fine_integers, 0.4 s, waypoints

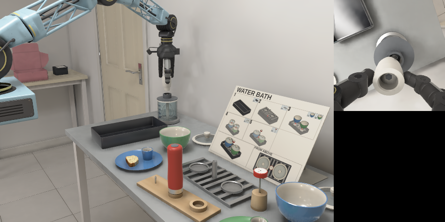R 906 299 241, 0 1 -100, 50 87 1, 42, tips 0 -35 176, 30 100 175, 0 31 178, -30 95 176. Camera -15 -1131 571, 52 81 -29, 84 -54 -2
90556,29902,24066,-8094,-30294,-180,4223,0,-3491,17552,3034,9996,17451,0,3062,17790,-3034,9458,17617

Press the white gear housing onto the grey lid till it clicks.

91273,31289,23236,-8130,-30348,-267,2733,0,-1602,17002,3034,9961,17469,0,127,16732,-3034,9466,17610
